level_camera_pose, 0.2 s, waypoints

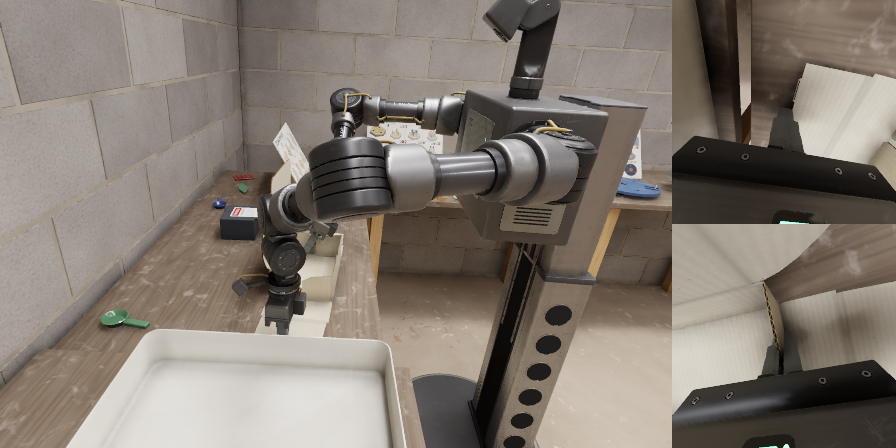R -59 556 1061, -44 89 4, 10 0 99, 3. L -82 563 654, 0 100 -1, 11 1 99, 0. Base. Camera 581, 2 41 91, 100 -5 0
R485639515456589504510500599003 L479641413500600499511501599000 B500500500

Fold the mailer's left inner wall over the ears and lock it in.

R486642516454589505510500600003 L479637416500600500511500599000
